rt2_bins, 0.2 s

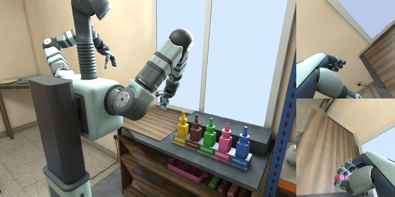R 469 -83 178, 0 0 -100, 59 81 0, 8, tips 13 27 105, 20 47 105, 5 47 105, -8 35 49. L 441 331 394, 0 0 -100, -99 -17 0, 81, tips 13 10 103, 18 -89 104, 3 -89 105, -11 -90 102. Base. Camera -389 -678 593, 73 61 -32, 63 -77 -2

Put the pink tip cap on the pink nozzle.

0 129 101 150 128 128 128 255 128 128 128 128 128 128 128 128 128 128 128 128 128 128 128 128 128 128 0 128 128 128 128 128 128 128 128 128 128 128 128 128 128 128
